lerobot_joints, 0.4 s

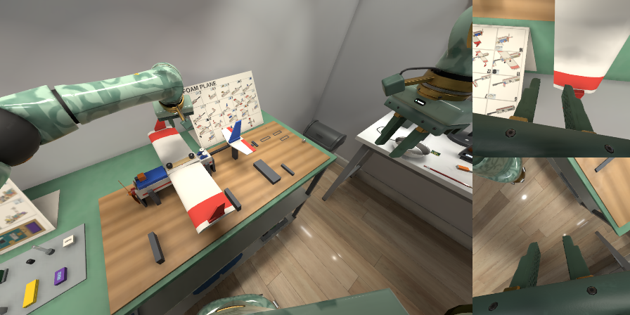R joints 112 81 -80 119 159 -141 5, 365 -393 323, 0 0 -100, 100 0 0, 32. L joints 101 18 -96 70 93 -90 -82, 676 131 229, 49 14 -86, -27 96 0, 31. Torso joints 325. Base. Head -8 46. Camera 150 -13 562, 69 -9 -72, -14 -99 0
{"right_j1.pos": 111.6, "right_j2.pos": 80.6, "right_j3.pos": -80.2, "right_j4.pos": 118.5, "right_j5.pos": 158.9, "right_j6.pos": -141.3, "right_j7.pos": 5.3, "right_grip.pos": 29, "left_j1.pos": 101.4, "left_j2.pos": 18.0, "left_j3.pos": -96.0, "left_j4.pos": 69.7, "left_j5.pos": 93.3, "left_j6.pos": -90.4, "left_j7.pos": -81.9, "left_grip.pos": 28, "t1.pos": 325.2, "forward.pos": 0.0, "left.pos": 0.0, "turn_left.pos": 0.0, "pan.pos": -7.9, "tilt.pos": 46.1}

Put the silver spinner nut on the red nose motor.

{"right_j1.pos": 111.9, "right_j2.pos": 80.6, "right_j3.pos": -80.3, "right_j4.pos": 118.9, "right_j5.pos": 159.3, "right_j6.pos": -141.6, "right_j7.pos": 6.0, "right_grip.pos": 29, "left_j1.pos": 101.5, "left_j2.pos": 18.6, "left_j3.pos": -96.0, "left_j4.pos": 70.5, "left_j5.pos": 93.2, "left_j6.pos": -90.3, "left_j7.pos": -81.7, "left_grip.pos": 28, "t1.pos": 325.2, "forward.pos": 23.3, "left.pos": -40.4, "turn_left.pos": -6.7, "pan.pos": -7.9, "tilt.pos": 46.2}
